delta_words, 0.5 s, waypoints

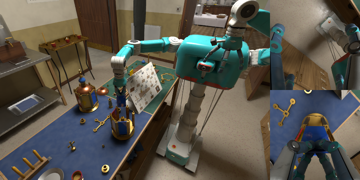R -94 550 697, -1 100 0, 78 1 -63, 4, tips 0 -8 122, 8 0 123, 0 9 122, -8 0 123. L 394 286 578, 0 100 0, -86 0 51, 126, tips 0 73 123, 73 0 123, 0 -73 123, -73 0 123. Base. Camera 1645, 0 60 80, 100 1 0

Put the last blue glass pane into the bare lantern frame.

R left 1 down 64 away 1 tipright 1 close 4t501511493i481500488m503482488r518500489 L right 0 tipaway 0 B500500500
